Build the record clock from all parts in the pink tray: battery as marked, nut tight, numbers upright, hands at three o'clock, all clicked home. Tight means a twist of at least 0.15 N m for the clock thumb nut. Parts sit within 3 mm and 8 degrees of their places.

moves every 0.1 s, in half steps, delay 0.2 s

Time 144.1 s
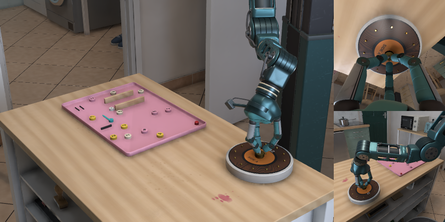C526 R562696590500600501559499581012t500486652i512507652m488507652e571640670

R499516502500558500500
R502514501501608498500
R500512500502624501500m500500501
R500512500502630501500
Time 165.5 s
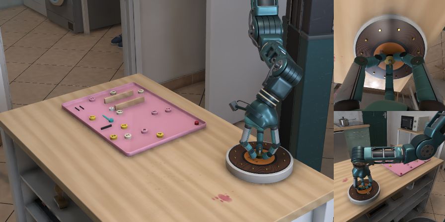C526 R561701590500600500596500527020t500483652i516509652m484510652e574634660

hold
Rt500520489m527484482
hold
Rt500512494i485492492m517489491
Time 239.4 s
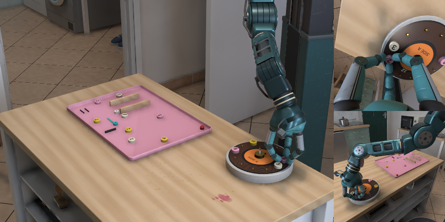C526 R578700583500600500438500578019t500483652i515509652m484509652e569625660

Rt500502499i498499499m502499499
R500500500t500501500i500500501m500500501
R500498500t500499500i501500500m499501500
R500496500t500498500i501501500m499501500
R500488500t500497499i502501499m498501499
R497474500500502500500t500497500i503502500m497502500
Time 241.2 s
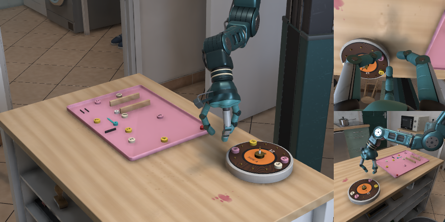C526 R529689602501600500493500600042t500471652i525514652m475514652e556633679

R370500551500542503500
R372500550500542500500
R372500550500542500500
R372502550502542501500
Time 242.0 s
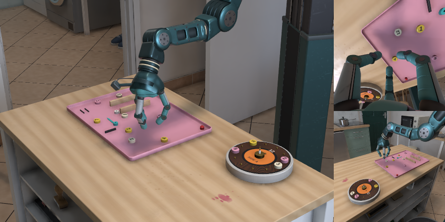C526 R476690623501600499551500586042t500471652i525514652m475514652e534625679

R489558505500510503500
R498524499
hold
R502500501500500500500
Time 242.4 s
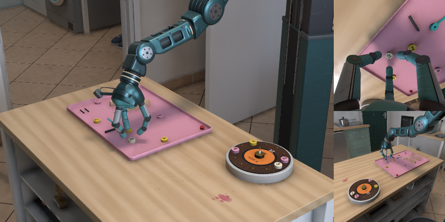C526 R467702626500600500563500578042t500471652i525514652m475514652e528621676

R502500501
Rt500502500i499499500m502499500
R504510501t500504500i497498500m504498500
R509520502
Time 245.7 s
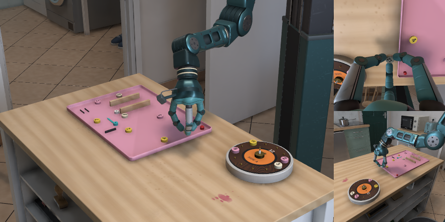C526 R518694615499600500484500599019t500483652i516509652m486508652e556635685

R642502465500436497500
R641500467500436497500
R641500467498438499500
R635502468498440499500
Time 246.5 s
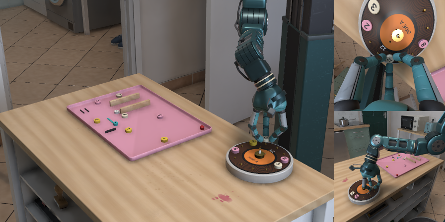C526 R572696602499600500416500554019t500483652i516509652m486508652e567633676

hold
hold
R498500499498504499500
R498504499498506499500
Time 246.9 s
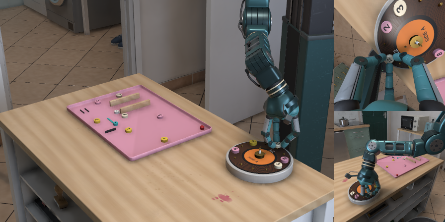C526 R576698601500600500413500549019t500483652i516509652m486508652e568632675

R498510499
R500512500
R500508500
hold
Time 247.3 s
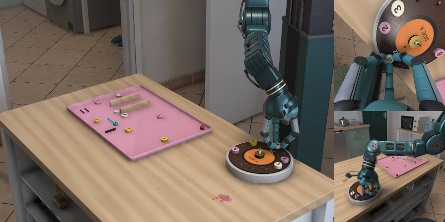C526 R576700601500600500414500551019t500483652i516509652m486508652e568632675

hold
Rt500501500i498498499m502498499
R500498500i499499500m501499500
Rt500499500i501500500m499500500
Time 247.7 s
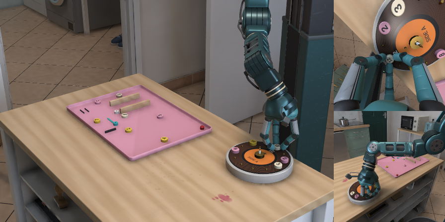C526 R576700601500600500414501551019t500483652i516509652m486508652e568632675

R500494500i501501500m499501500
R500486500t500498500i502501500m498501500
R496476502t500497500i502501500m498501500
R482470511500504500500t500494500i505503500m494503500
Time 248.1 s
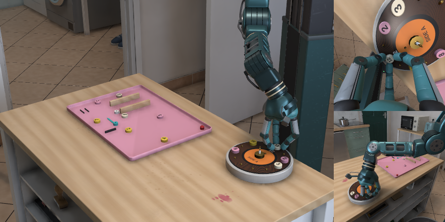C526 R576700601500600500414500551021t500482652i517510652m485509652e568632675

R461466523502508501500t500491500i507504500m492505500
R429470542502512501500
R404474556500516500500m495503500
R390480565500518500500t500498500
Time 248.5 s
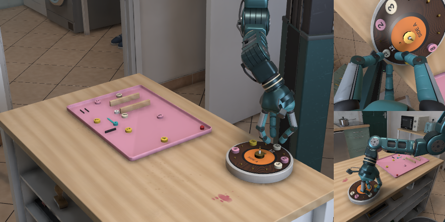C526 R571693604500600500416500554035t500474652i523513652m478513652e566634680

R387480566500518500500
R387480566502518501500
R387480566502518501500
R388478564502518501500
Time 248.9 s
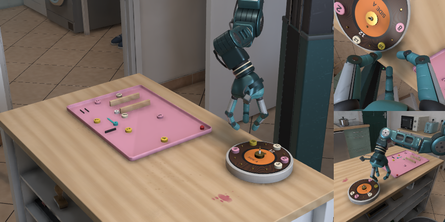C526 R548689617501600499423501564042t500471652i525514652m475515652e562636689

R388478564502520501500
R385478565502520501500
R385480565502518501500
R385480565502518501500
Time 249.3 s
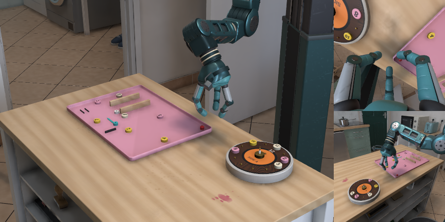C526 R526684630500600499433501574042t500471652i525514652m475515652e556636693

R388480564502518501500
R385478565502518501500
R387478566502518501500
R387478566502518501500
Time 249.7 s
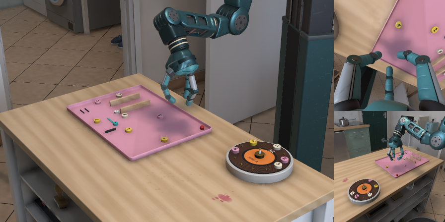C526 R503680644500600499443501582042t500471652i525514652m475515652e546634693

R388478564502520501500
R388478564502520501500
R391478564502518501500
R401480557500516500500
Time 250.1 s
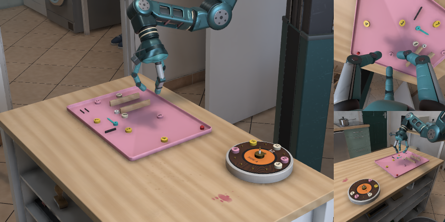C526 R480676657501600500454501589042t500471652i525514652m475515652e531628695

R418484547500514500500
R453490527
R485496511
hold
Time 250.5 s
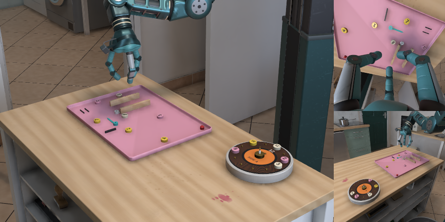C526 R462672667501600499463501593042t500471652i525514652m475515652e520621697

hold
hold
hold
R498504499
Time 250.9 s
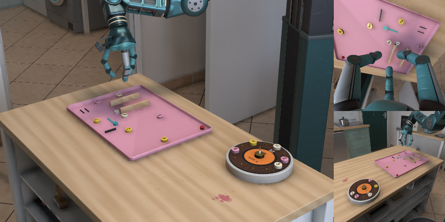C526 R460672669501600500464500593042t500471652i525514652m475515652e518620698

R498514499e501514498
R500528500e502530501
R502542501e503544500
R500552500e503546500
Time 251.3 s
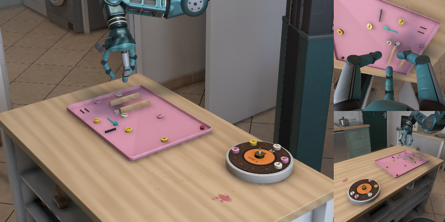C526 R460674669501600500464500593042t500471652i525514652m475515652e518623698

R500556500e503548500
R500554500e503548500
R500546500e502548501
R500544500e500548500
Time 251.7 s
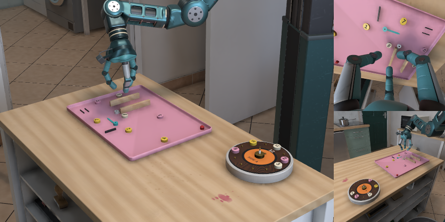C526 R460684669501600500464500593042t500471652i525514652m475515652e518632698

R500546500e500548500
R500548500e502548501
R500548500e502548501
R500540500e500546500
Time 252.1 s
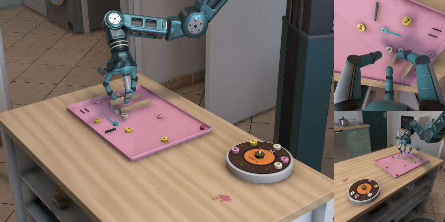C526 R460694669501600500464500593042t500471652i525514652m475515652e518642698

R500528500e500542500
R500512500
hold
hold
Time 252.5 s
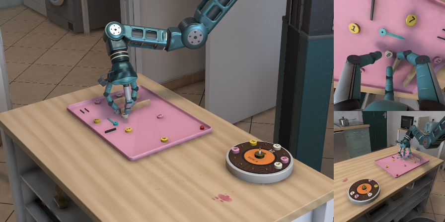C526 R460701669501600500464500593042t500471652i525514652m475515652e518649698

R500502500
hold
R500502500t500502500i498499500m501499500
R501510498t500504500i496498500m504498500
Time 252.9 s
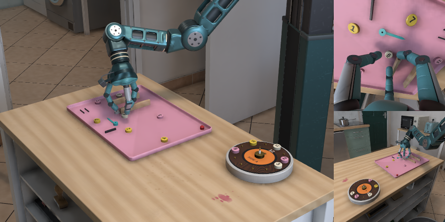C526 R460702669501600500464500593042t500471652i525514652m475515652e518650698

R502520497t500504500
R502524497t500504500i496498500m504498500
R501522498t500504500i496498500m504498500
R500520500t500504500i496498500m504498500
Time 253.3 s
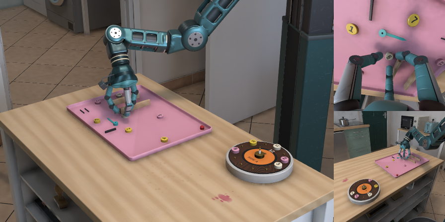C526 R460705668501600500464500593033t500475652i521512652m478513652e518650697

R500518500t500504500i496498500m504498500
R500514500t500504500i496498500m504498500
R502516501t500504500i497498500m504498500
Rt500504500i496498500
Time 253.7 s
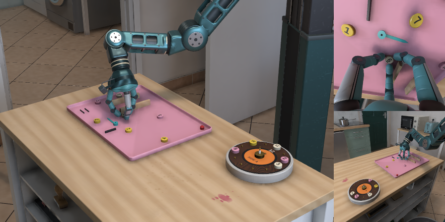C526 R460707668500600500464500593024t500480652i517510652m482510652e518650697

R502516501t500504501m503498501
Rt500501499i499499499m501499499
Rt500502498i497498498m503498498
hold
hold
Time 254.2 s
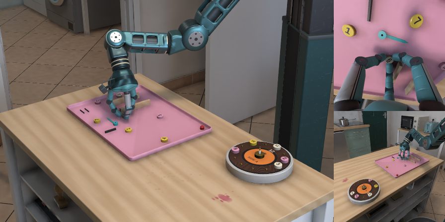C526 R460707668500600499464501593019t500482653i515509652m484509652e518650697

Rt500502500m502499500
hold
R502514501
R502506501
R502494501
R502466501
R501436498500500503500i498498499
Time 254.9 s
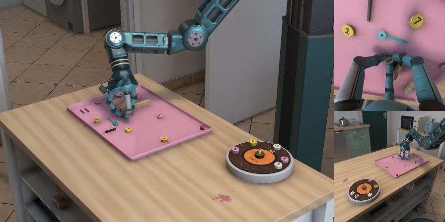C526 R460707668500600499464501593019t500482652i515509651m485509652e518650697

R516420485495494516500
R538420468489488529500
R561436448486476537500
R580460425484464538500
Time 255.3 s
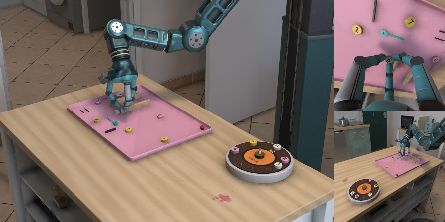C526 R462695666493600497462500592019t500482652i515509651m484509652e524654697

R596484409486452537500
R600494405486444537500
R599496406489436539500
R596496407490428540500
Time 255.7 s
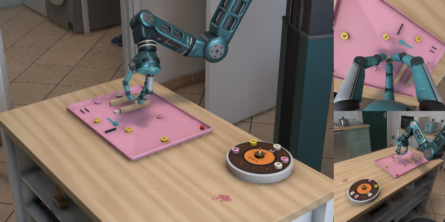C526 R478687650470594482439496579019t500482652i515509651m484509652e542663696

R595496408492424544500
R588496414494422548500m503498498
R585496418498422550500
R580496422501422553500
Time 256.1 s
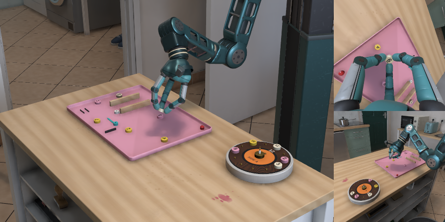C526 R497686631458581458412476541019t500482652i515509651m484509652e555666695

R574498426504422555500
R569498429507424558500
R566498434511428560500
R563498437515430561500
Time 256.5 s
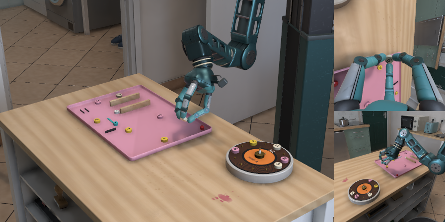C526 R511685616459567438416446498019t500482652i515509651m485509651e559667695

R561498438518430563500
R558498441521432563500
R554500443528434560500
R552500446533436559500
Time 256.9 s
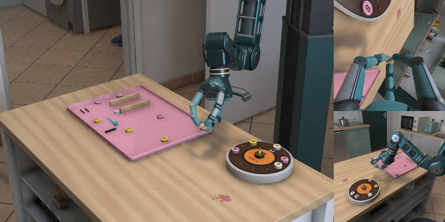C526 R525684603466558425458420457019t500482652i515509651m485509651e563667691

R549500447539434556500
R547502450541434552500
R542502454544432548500i498498499m502498499
R539506457551432542500
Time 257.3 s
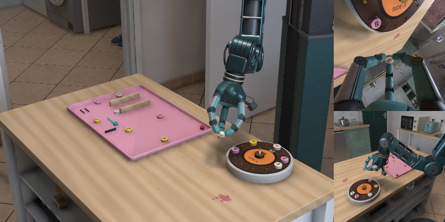C526 R536684591477563425517427434019t500482652i515509651m485509651e565664681

R534512460557432534500
R528526466561434528500
R519536474563444516500
R510538483560462502500
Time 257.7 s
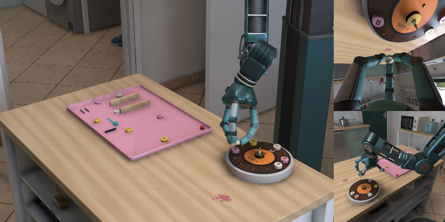C526 R545687582490584446572469438019t500482652i515509652m485509651e568655661

R504536491555478496500
R501530496546490494500
R500526497536496494500
R498522499529500494500i499498500m501498500
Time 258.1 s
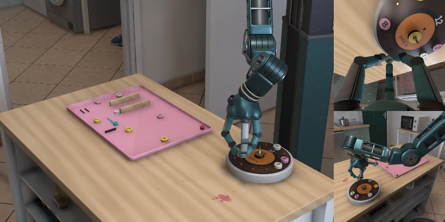C526 R547694579496598479586492450019t500482652i515509652m485509651e568645648

R500514503i499498500m501498500
R500506503506502499500i498498499m502498499
Ri498497499m502497499
R499500502500500500500i498497499m502497499
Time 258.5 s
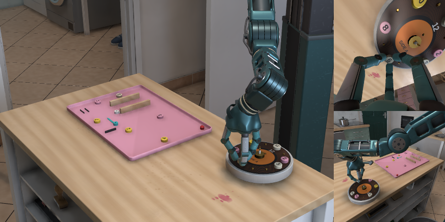C526 R547698580500600499587500450019t500482652i515509652m484509652e567630636

Ri498497499m502498499
Ri498497499m502498499
Ri498497499m502498499
R500502500500498500500i498497499m502498499
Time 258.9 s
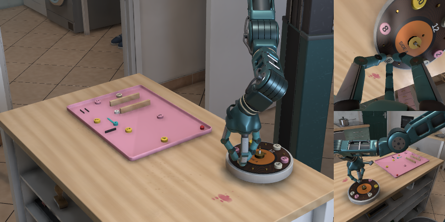C526 R547698580500600500587500450019t500482652i515509652m485509652e567630636

R501506498500496500500i498497499m502498499
R501510498i498497499m502498499
R501512498500498500500i498497499m502498499
R500508500i498497499m502497499
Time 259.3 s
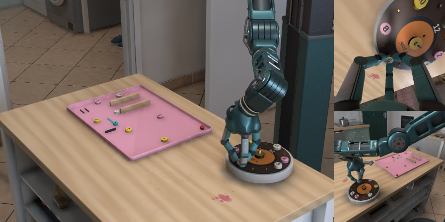C526 R547699580500600500588500452019t500482652i515509652m485509652e567630636

Ri498497499m502497499
Ri498497499m502498499
Ri498497499m502498499
Ri498497499m502497499
Ri499498499m501498499
